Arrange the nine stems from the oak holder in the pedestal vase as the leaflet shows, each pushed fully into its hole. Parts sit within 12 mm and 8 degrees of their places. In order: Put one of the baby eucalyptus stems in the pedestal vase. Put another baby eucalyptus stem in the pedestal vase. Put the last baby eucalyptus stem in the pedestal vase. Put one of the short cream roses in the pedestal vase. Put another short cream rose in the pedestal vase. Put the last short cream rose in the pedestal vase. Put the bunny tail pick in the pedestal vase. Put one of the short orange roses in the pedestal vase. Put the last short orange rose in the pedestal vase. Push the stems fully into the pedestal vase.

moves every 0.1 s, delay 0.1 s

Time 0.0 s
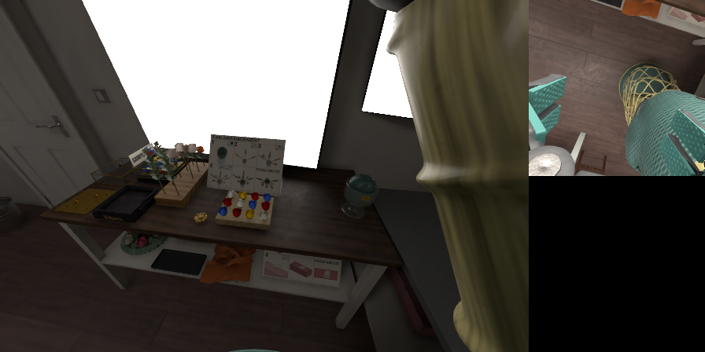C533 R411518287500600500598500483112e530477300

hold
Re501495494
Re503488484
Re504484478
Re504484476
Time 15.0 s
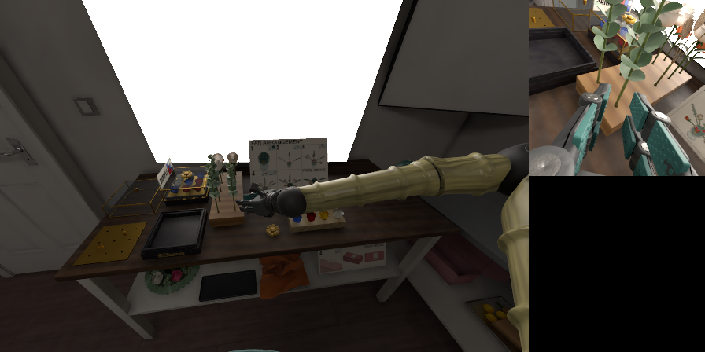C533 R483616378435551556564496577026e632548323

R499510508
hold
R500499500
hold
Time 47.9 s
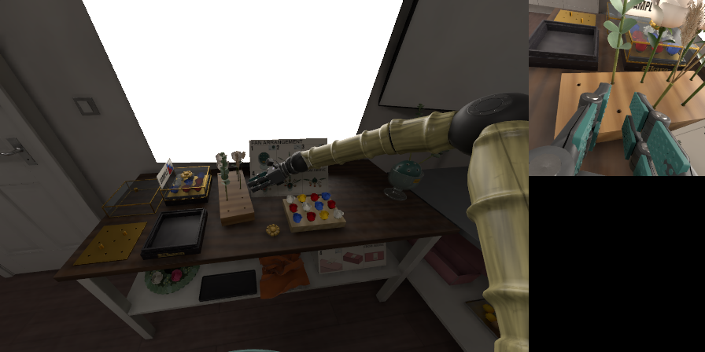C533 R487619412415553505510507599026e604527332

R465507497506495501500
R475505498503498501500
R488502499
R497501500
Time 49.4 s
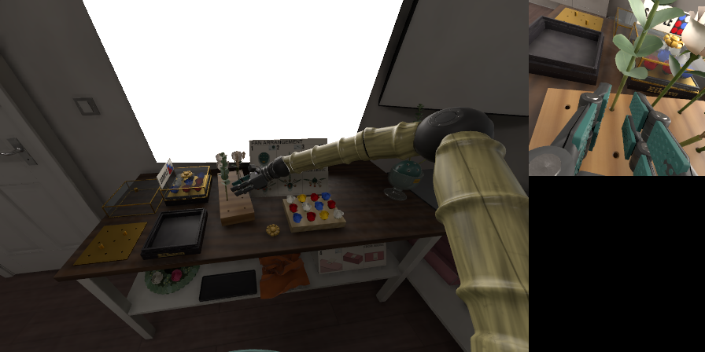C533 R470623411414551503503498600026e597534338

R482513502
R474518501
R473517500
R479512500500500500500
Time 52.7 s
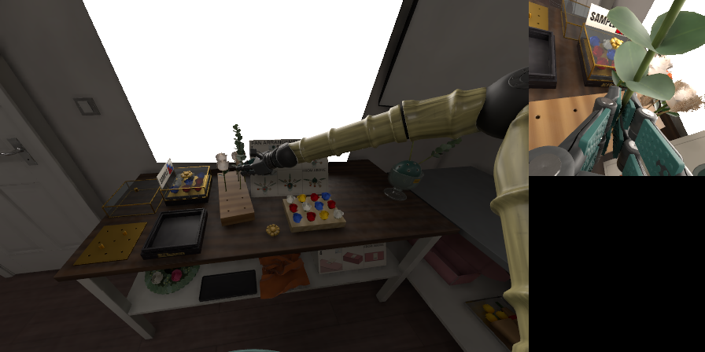C533 R480599414426550545538477590004e607514323

R543488507509516498500e529499481
R545490508509517497500e527502483
R546492508509517497500e525503484
R547494508509517497500e523504486
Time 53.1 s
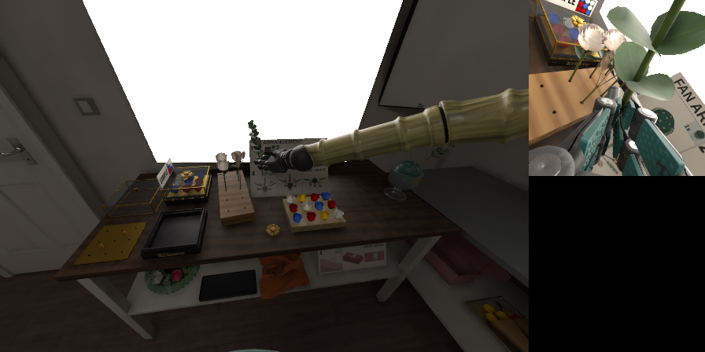C533 R499593417441544568558463573004e620514314

R549496509509517497500
R550498510509517497500
R551499510509517497500e518509491
R552500511509517496500e517510492
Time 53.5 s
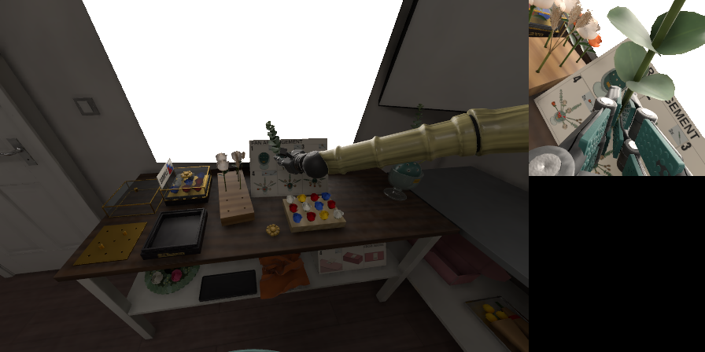C533 R521591420463536586571452551004e630516308

R554502511509517496500e514510494
R554504511508517496500e512511496
R554504510508517496500e510511498
R555505510508518496500e508511499
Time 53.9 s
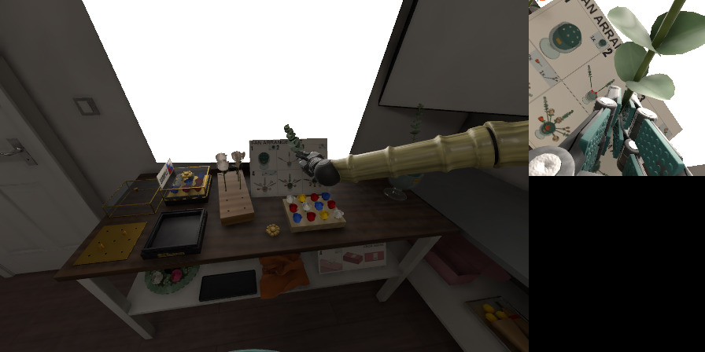C533 R545591424487525596578443525004e637521304

R554505511508518496500e507512501
R554506511508517495500e505512503
R554506511508517495500e503512505
R555506510508518495500e502513506
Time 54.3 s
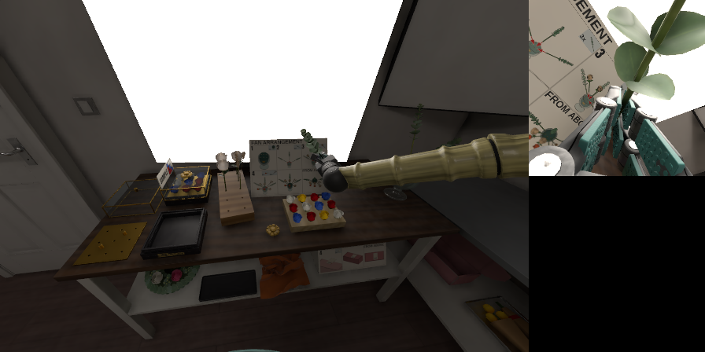C533 R569593428513513598577436498004e641525304

R554506510508518495500e501513507
R554506510508518495500e500513508
R553505509508518495500e499513509
R552505508507517496500e498514510
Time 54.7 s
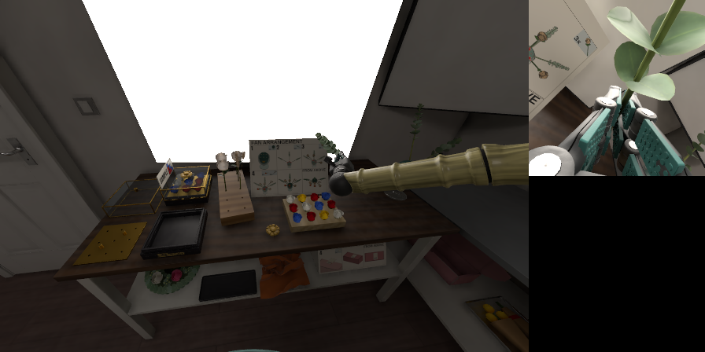C533 R594595432539500592568433471004e642531306

R552505508507517496500e497515511
R552504508507518495500e496516512
R551504508507518495500e495516513
R550503507508517495500e495517513
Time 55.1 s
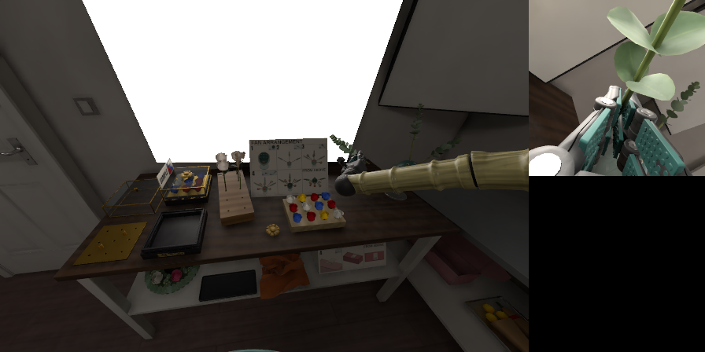C533 R617597435561487578553433448004e642537309

R548502505507516496500e496517512
R543502504506514496500e497515509
R534501503504510497500e498511506
R523503502502506498500e500509503
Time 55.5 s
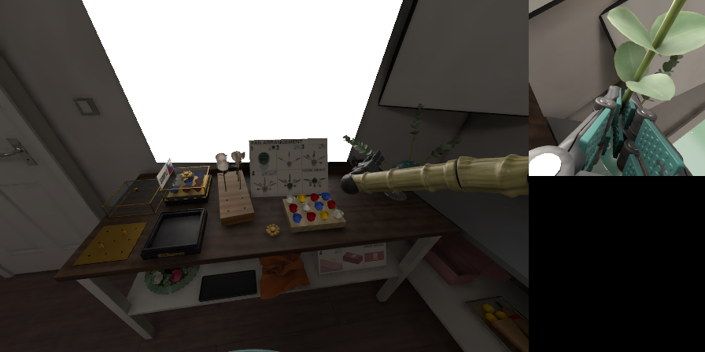C533 R638598436576475560534437431004e641544314

R512501501
hold
hold
hold
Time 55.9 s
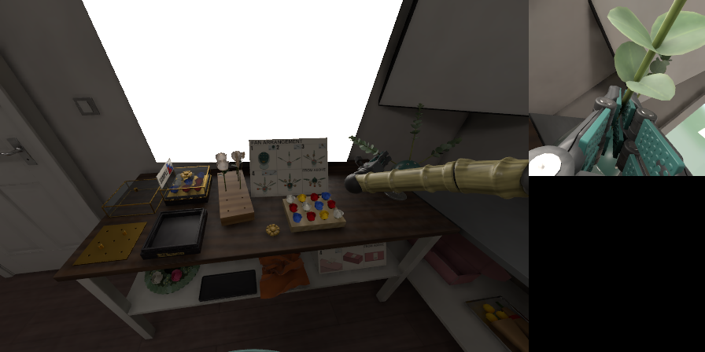C533 R645598437579473555529437428004e641546314

hold
hold
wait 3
R502501500500501501500
R505503500
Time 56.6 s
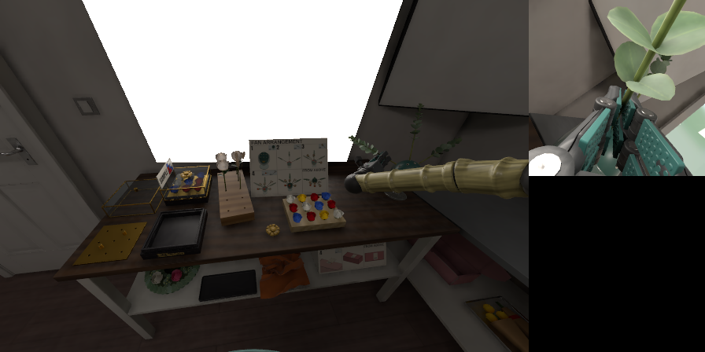C533 R645598437579473555529437428004e641546314

R507504499
R507504499
R507503500
R506503500
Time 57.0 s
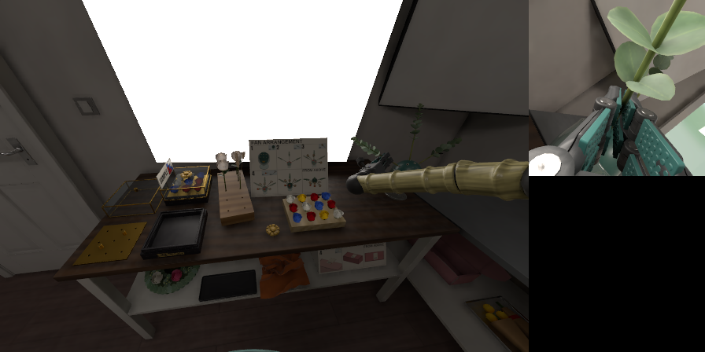C533 R648600437579474555529438428004e642547314

R508504499
R511505499
R512506499
R512506499
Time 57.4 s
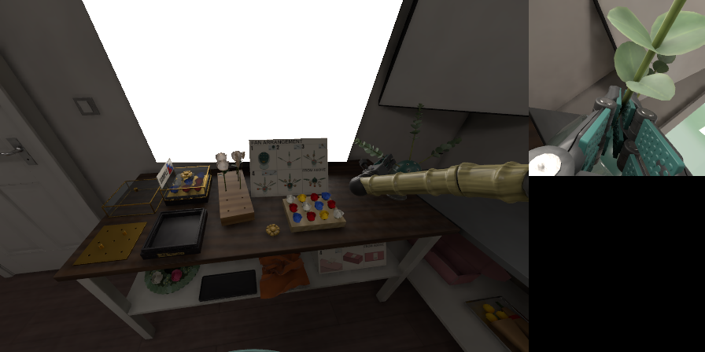C533 R653602436579474555529438427004e643548313

R510505499
R508504499
R506503500
R504502500
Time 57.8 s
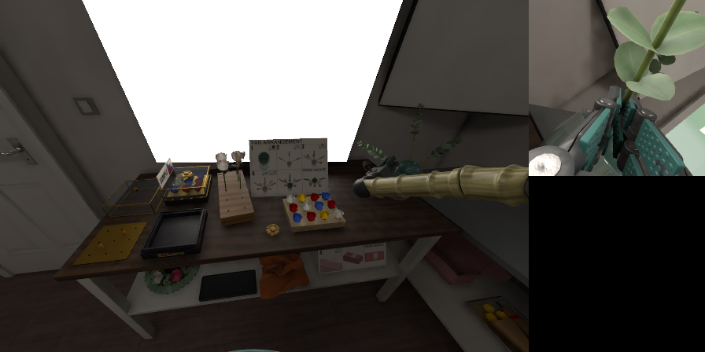C533 R657605436579474555529438428004e644549313

R502501500
hold
hold
R501500500500500501520
hold
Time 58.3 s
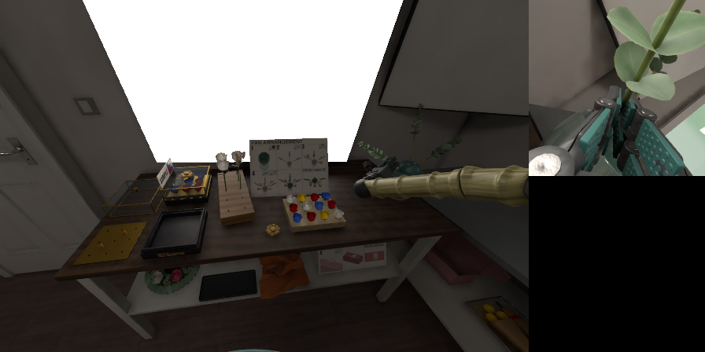C533 R658605436579473555529438428004e644550313

hold
hold
hold
hold
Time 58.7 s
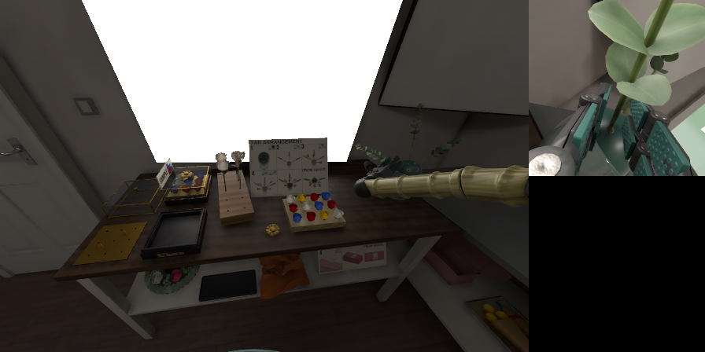C533 R658605436580474555530438428026e644550312

hold
hold
R491502494
R482505487e502502499
R475508481498499502500e504499496
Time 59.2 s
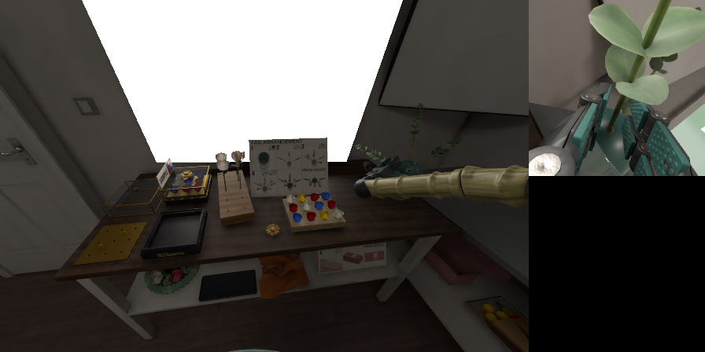C533 R656606435580474555530438428026e644549312

R471511478495498504500e506495492
R468510478491496507500
R467509480488495511500
R463507483487495512500
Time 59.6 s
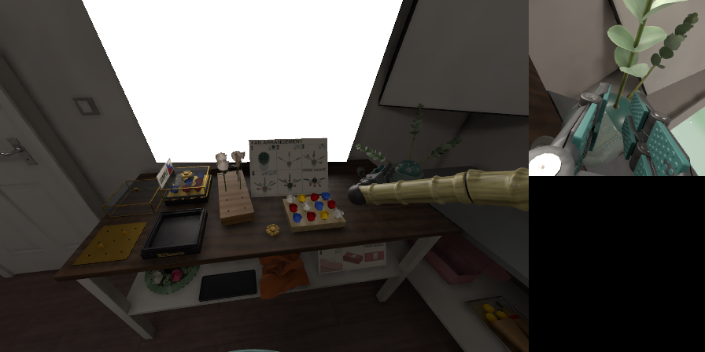C534 R644610426579484559536435434026e647547309

R459506487487495512500e504489491
R453505490487494512500e501491495
R449502491488494512500e497490499
R445500493489494511500e492489504
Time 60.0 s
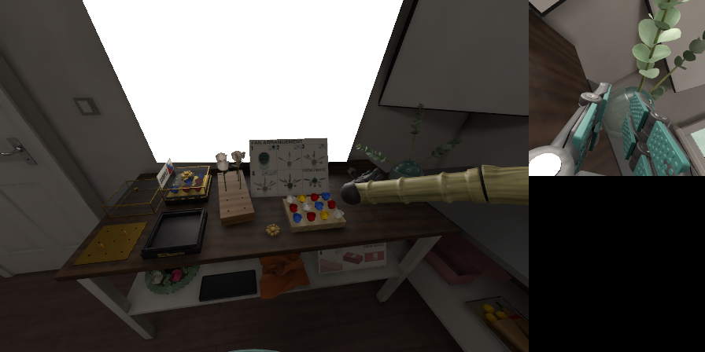C533 R626614420574510566553432450026e649542305

R444500495490494510500e488489508
R444500497491494509500e487491510
R445499498492493509500e486493511
R444498498493493509500e486493511
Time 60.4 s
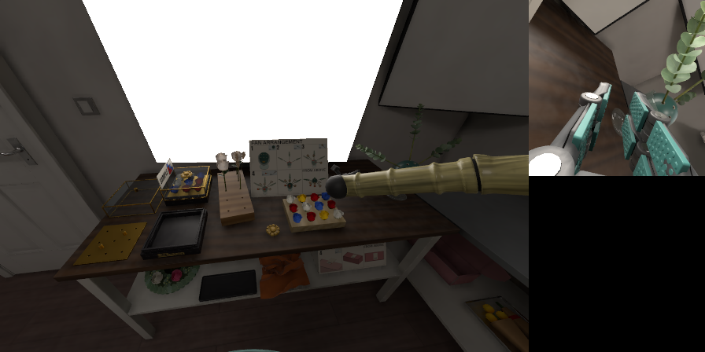C533 R603614418565531569567435466026e644538308

R444497498494493508500e485494512
R444498498494492508500e484495512
R445498498495491508500e484496512
R445498497495491508500e486497511
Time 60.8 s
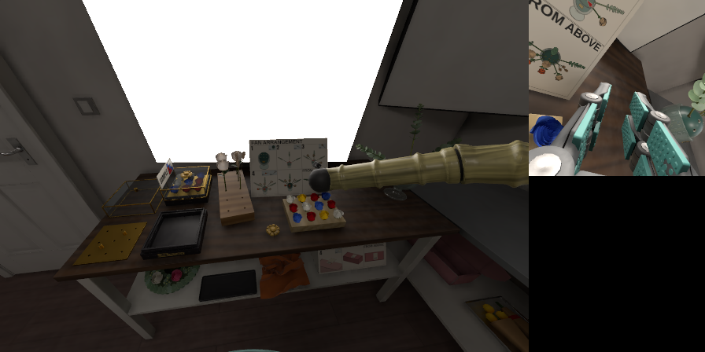C533 R578613418553545572578441480026e637535314

R445498496496490508500e486499511
R445499496496489508500e488500510
R445500496496488509500e489501510
R445501495496488510500e489503510
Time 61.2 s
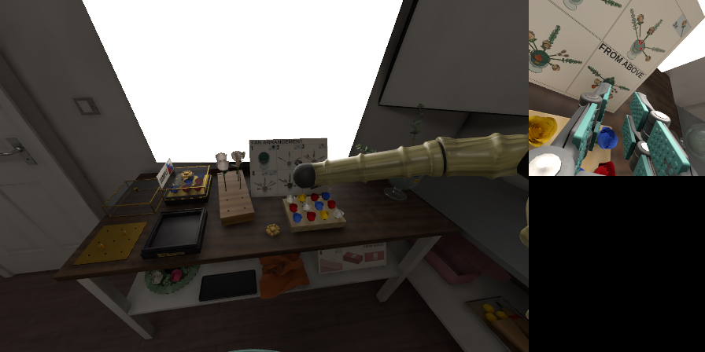C533 R554612416536555576586450495026e631535319

R445502494497487510500e491505509
R445502494497486510500e492508509
R445503493497485511500e493510509
R445505493496485511500e495512509
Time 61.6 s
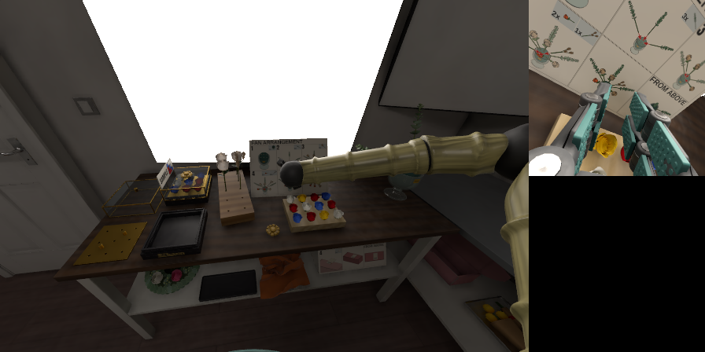C533 R530613414513562577592463514026e626537324

R445505493496485511500e494514510
R445506494497485512500e492515511
R445507495497485512500e490515512
R446508497497486510500e485518515
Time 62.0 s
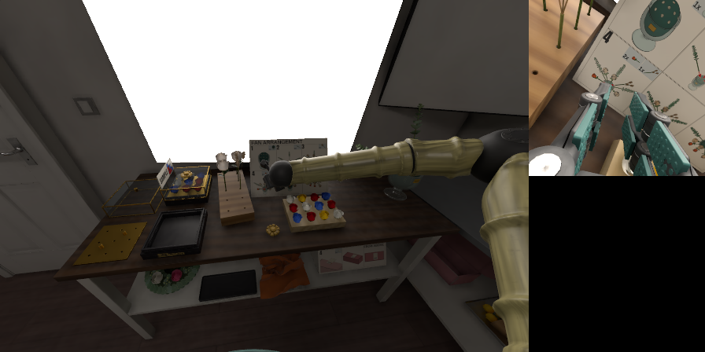C533 R505615412486566574591480536026e621542329

R446509500497487509500e481519517
R446509504497489509500e476518518
R447508507498491507500e471516519
R451507509499493505500e468514518
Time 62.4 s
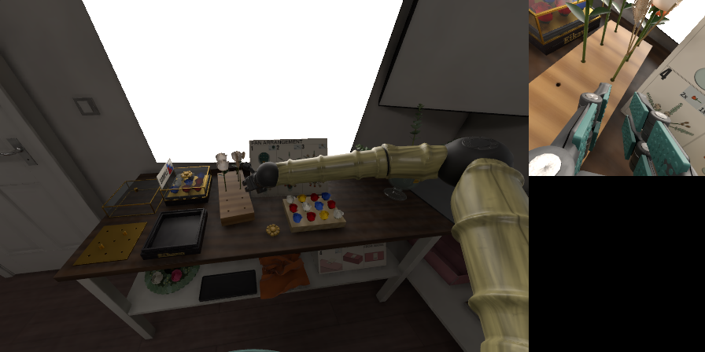C533 R482619412464566566585494553026e612549336

R458505511499496503500e468511516
R468505511500498502500
R477503509
R489502505
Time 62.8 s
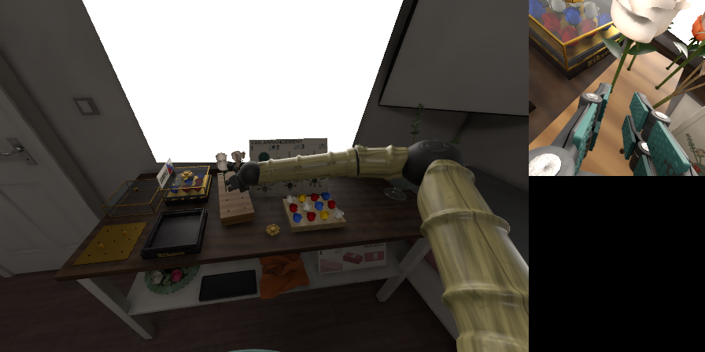C533 R463622416456565562581499558026e599553343

hold
R501500500
R500500500
R499501501
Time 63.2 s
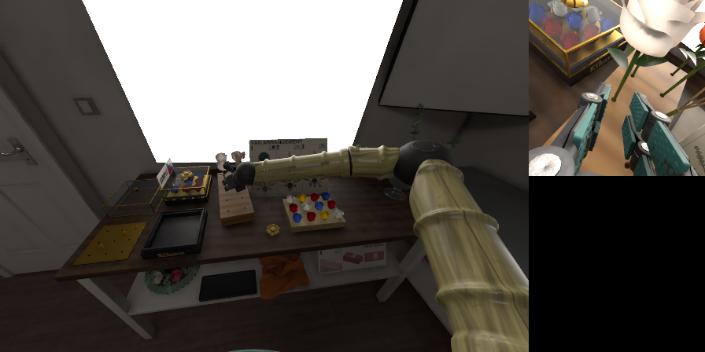C533 R460622418456565562581499559026e596554345

R496507507499500500500
R492515513498500500500
R487520517e484516508
R485520519
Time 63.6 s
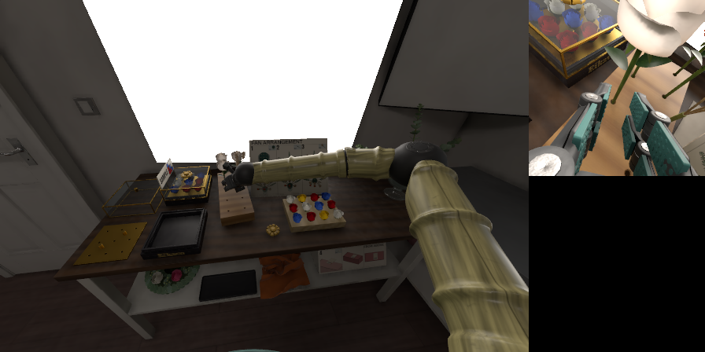C533 R458625421456566561581500558026e593555346

R489515515
R493510509
R496504504
hold
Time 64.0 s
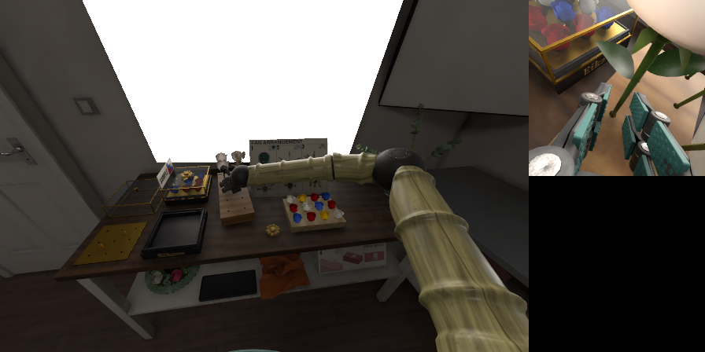C533 R454633427456566561581500559026e586561349

hold
R500499500500500500474
hold
R500500500
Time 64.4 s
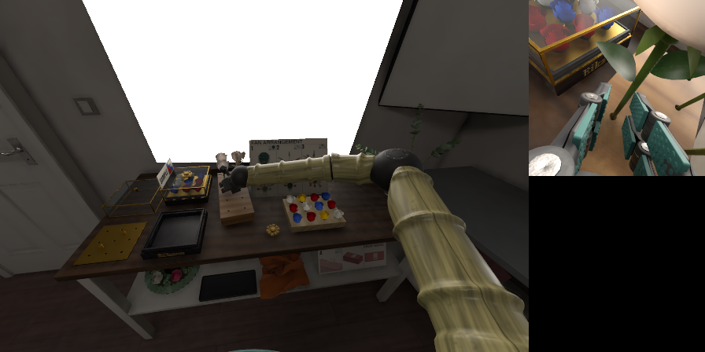C533 R453633428456566561581500559022e586561349

hold
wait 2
R500498500
R500490500
R500479499
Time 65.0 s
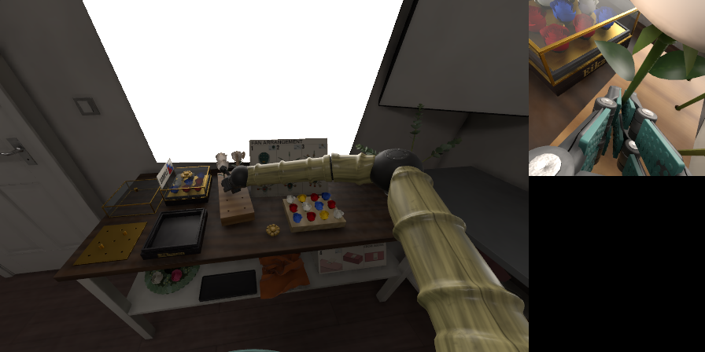C533 R453633428456566561581500559004e586561349

R501470499e503482496
R501469499e503483496
R500480499
hold
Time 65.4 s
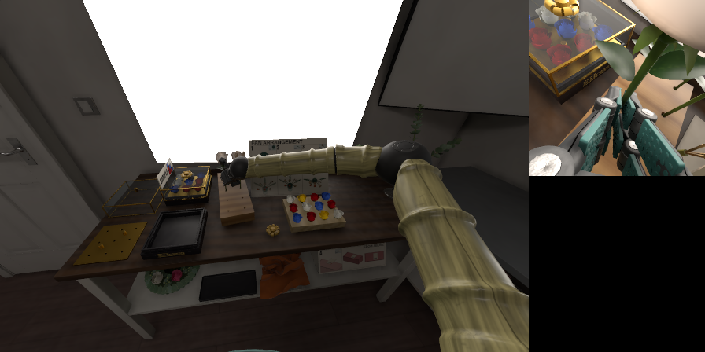C533 R454621428456566561581500558004e587554347

hold
hold
R502490496501499499500
R505481492502499497500
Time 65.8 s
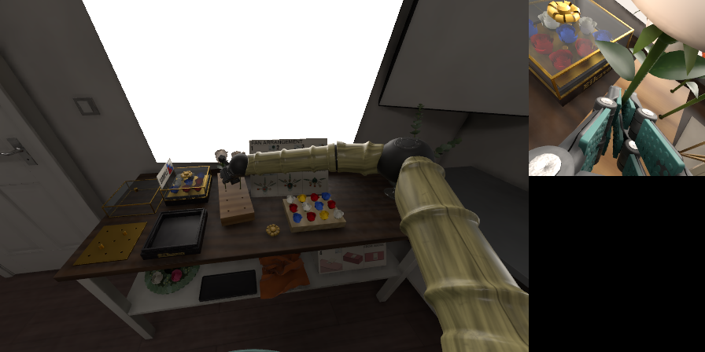C533 R454620427456566561581500559004e587553347

R513474485503500493500
R521472478505500490500e513468487
R531472476506500489500e520467483
R540475476507501488500e522464479
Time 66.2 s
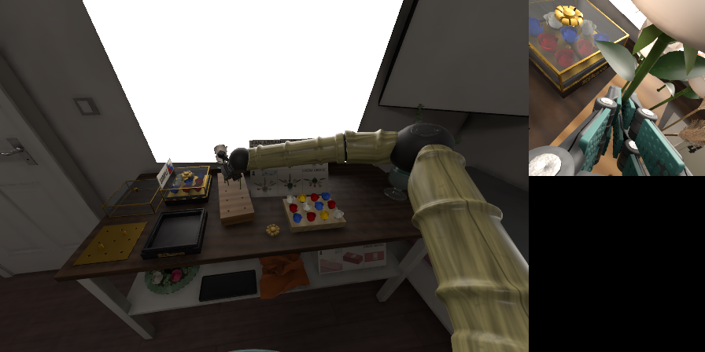C533 R459610421461566564580490559004e591542343

R545479478507503488500e524467478
R548483481506504488500e525472478
R550487485506505489500e527475477
R552488487506505491500e527481477
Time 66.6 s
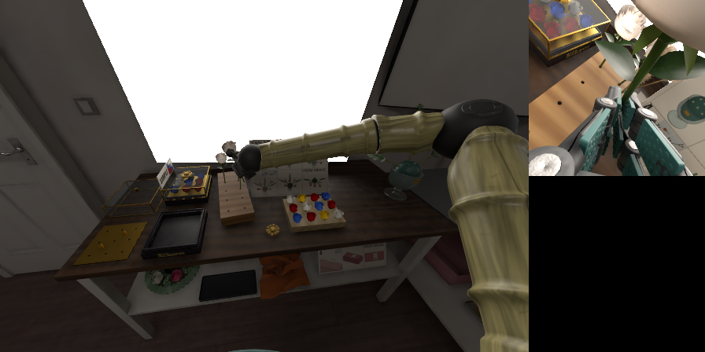C533 R478600411475565572578470554004e602528333

R553490490506506492500e529485477
R554492492506506493500e529489477
R554494494506507493500e530493478
R555494496506507494500e530496478
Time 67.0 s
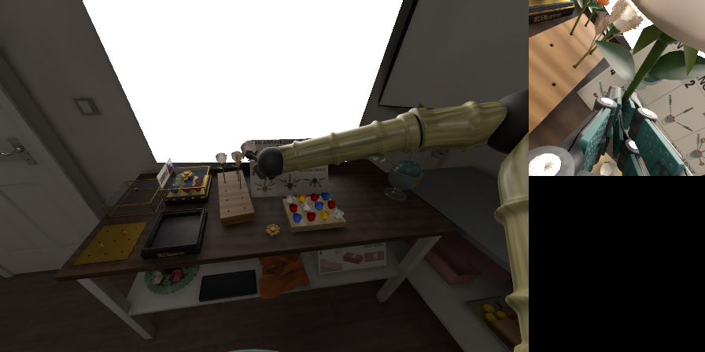C533 R501596406488560579578456545004e615521323

R555496497506508495500e529498478
R555496498506508496500e530501477
R555496500505508497500e531503476
R555496502505508497500e530506477
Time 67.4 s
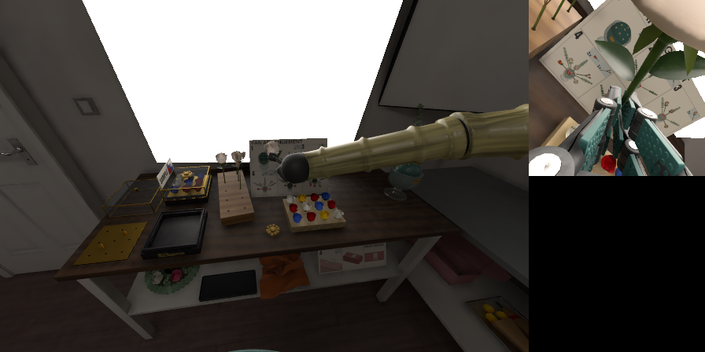C533 R525593404501552585578446532004e629521312

R555497503506508498500e529508477
R555498503506508499500e529509476
R554497504505508499500e527511477
R554497504505509499500e526512477
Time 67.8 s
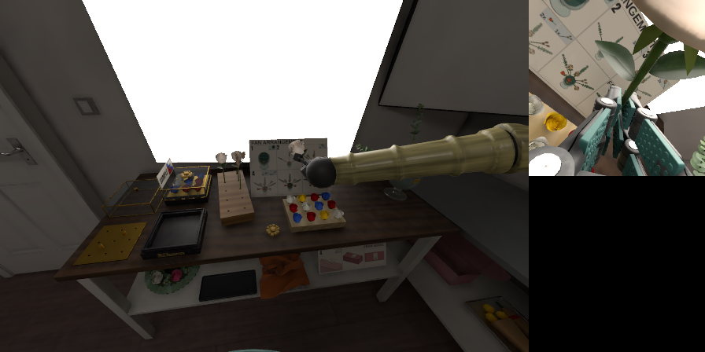C533 R549592405512545588580442518004e642524301

R554497505506509500500e525513477
R554497506506509501500e524514477
R553497507505509502500e522515478
R553498508505509502500e521515479
